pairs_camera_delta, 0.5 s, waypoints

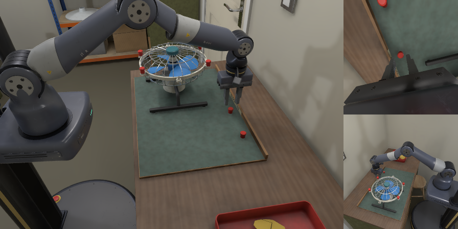R 221 -51 955, 4 76 64, -99 12 -8, 31. Base. Camera 1465, -4 -77 -64

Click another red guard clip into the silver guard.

position x=+2 y=+29 z=+24 rotation rx=-0.4 ry=+0.3 rz=-0.2
